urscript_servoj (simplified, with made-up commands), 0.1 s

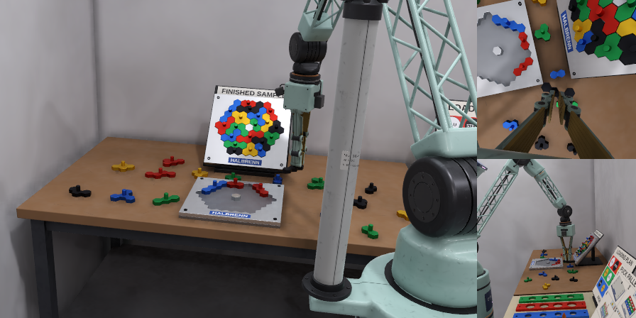R joints -23 32 114 -2 33 -45, 659 267 96, 2 -1 -100, 94 -34 2, 11. Torso joints 94. Base. Camera -827 306 609, 94 9 -34, 12 -99 5
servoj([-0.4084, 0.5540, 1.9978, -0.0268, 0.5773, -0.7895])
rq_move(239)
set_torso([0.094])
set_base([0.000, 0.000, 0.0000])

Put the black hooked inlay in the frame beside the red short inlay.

servoj([-0.5008, 0.5447, 2.0192, 0.0012, 0.5747, -0.4479])
rq_move(255)
set_base([0.000, 0.000, -0.0001])
